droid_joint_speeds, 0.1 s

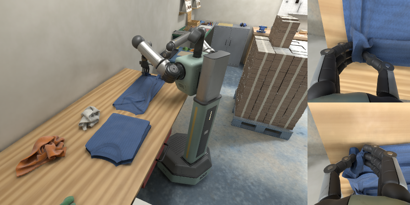R joints 119 15 -107 118 -65 22 71, 398 -5 880, -4 4 -100, -55 84 6, 17, tips 0 -15 141, 23 19 145, 0 19 145, -23 19 145. L joints 121 17 -126 90 -62 30 104, 583 104 880, 1 -4 -100, -54 84 -4, 19, tips 0 17 142, 23 -20 145, 0 -21 145, -23 -20 145. Torso joints 597. Base. Camera -768 1047 1635, 65 -52 -55, -60 -80 3

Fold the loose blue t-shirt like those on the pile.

[-0.01, -0.02, 0.01, 0.01, 0.00, -0.01, 0.03, 0.93, 0.000, 0.000, 0.000, 0.000, -0.017, 0.004, 0.000, -0.009, 0.005, 0.000, 0.000, 0.000, 0.01, 0.02, -0.01, 0.01, 0.00, 0.00, -0.02, 0.99, 0.000, -0.010, 0.001, 0.000, 0.011, 0.003, 0.000, 0.017, 0.003, 0.000, 0.011, 0.002, 0.000, 0.000, 0.000, 0.00]
